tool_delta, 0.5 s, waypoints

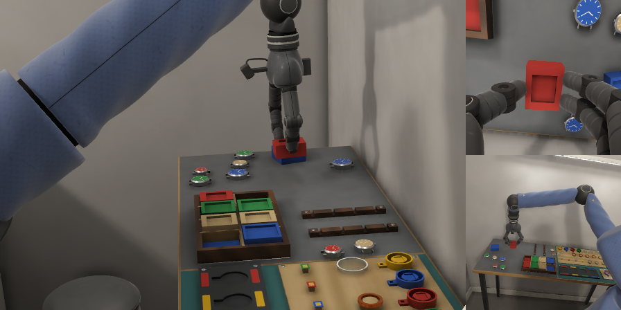R 90 452 1456, 4 100 -1, -11 1 99, 40, tips 0 -31 176, 15 31 178, -15 31 178. Base. Camera 550, -1 32 95, 100 5 0

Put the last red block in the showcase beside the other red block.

R579395507503500504485t500512497i500491498m500490498 B500500500
